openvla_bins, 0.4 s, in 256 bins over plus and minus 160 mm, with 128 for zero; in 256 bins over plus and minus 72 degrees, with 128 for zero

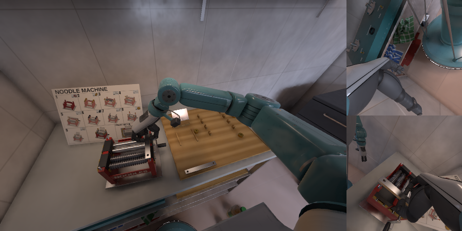R -102 98 458, 5 74 67, -98 17 -11, 6, tips 18 32 106, 19 61 108, 7 45 63. L -308 700 352, -14 95 29, 6 30 -95, 96, tips 15 12 123, 21 -106 124, 4 -106 125. Base. Head -17 43. Camera 1360, 0 -73 -69

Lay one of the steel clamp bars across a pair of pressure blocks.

129 134 134 129 131 125 0 128 128 128 128 128 128 128 128 128 128 128 128 128 128 128 255 128 128 128 128 128 128 128 128 128 128 128 128 128 128
